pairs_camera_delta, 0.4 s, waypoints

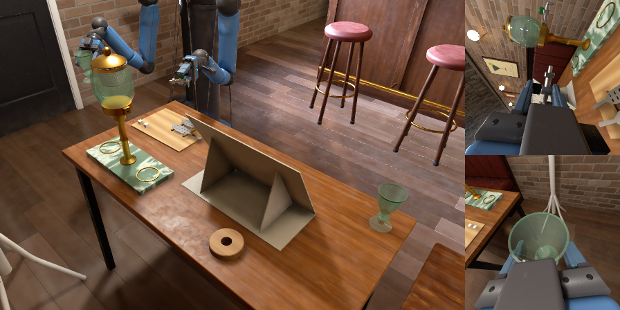R -691 -428 1660, -18 93 -31, -98 -13 17, 70. L -200 -303 1390, -26 57 -78, -1 81 59, 38. Base. Camera 1551, 2 -80 -59

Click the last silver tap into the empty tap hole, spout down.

R: position x=+2 y=+0 z=-2 rotation rx=+0.1 ry=-0.1 rz=+0.2 grip=-9 | L: position x=+2 y=+2 z=-1 rotation rx=+0.1 ry=+0.0 rz=+0.1 grip=-12 | base forward=+26 left=+86 turn_left=-5.0
